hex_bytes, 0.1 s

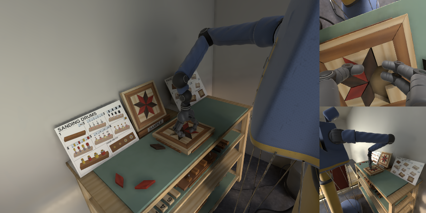R 100 716 982, 0 100 0, -92 0 -40, 41, tips 0 -33 159, 15 31 160, -15 31 160. Camera 773, -5 46 89, 99 10 0

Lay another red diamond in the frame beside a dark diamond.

8479107B680680A7E5B72800800800800800800800800800
